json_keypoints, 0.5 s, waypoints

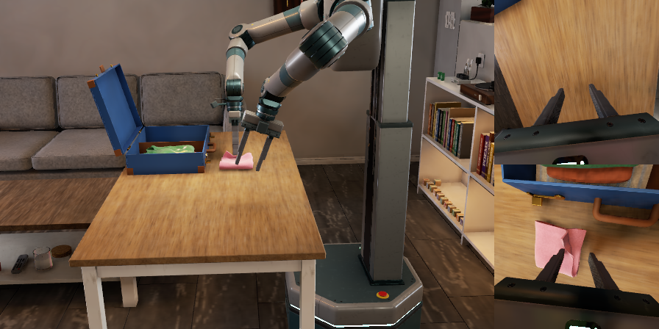R 480 -83 42, 0 22 -97, 0 -97 -22, 58. L 434 364 136, 34 0 -94, -94 0 -34, 60. Base. Camera 441 2065 701, 0 -95 -32, -100 1 -2
{"right": {"points": [480.5, -109.7, 159.4, 480.1, -44.5, 51.3, 480.3, -121.0, 33.6]}, "left": {"points": [392.4, 364.1, 248.4, 395.9, 364.3, 121.9, 471.2, 364.6, 149.4]}, "base": [0.0, 0.0, 0.000]}

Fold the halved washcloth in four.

{"right": {"points": [480.3, -106.3, 163.2, 480.5, -45.2, 52.7, 480.8, -122.3, 37.9]}, "left": {"points": [392.3, 364.2, 248.6, 395.9, 364.3, 122.1, 471.1, 364.7, 149.6]}, "base": [-0.5, 0.5, 0.000]}
